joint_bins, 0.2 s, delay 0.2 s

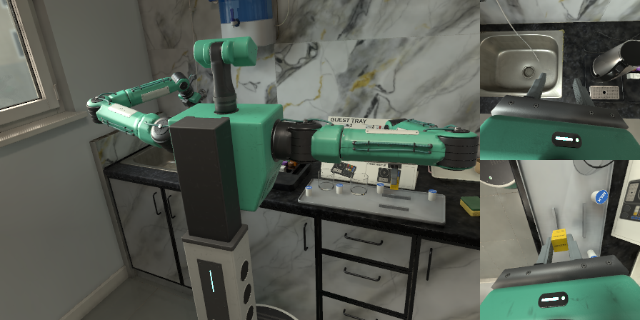R joints 82 91 -93 117 85 -81 -62, 421 -505 128, 0 -1 -100, 100 -2 0, 28. L joints 134 78 -121 116 81 -68 24, 581 431 345, 59 -1 -81, -22 -96 -15, 56. Torso joints 662. Base. Camera -943 -517 804, 83 40 -39, 40 -91 -10

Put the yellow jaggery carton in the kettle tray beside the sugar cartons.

140 107 118 131 128 125 155 59 128 128 128 128 128 128 128 131 128 128 128 128
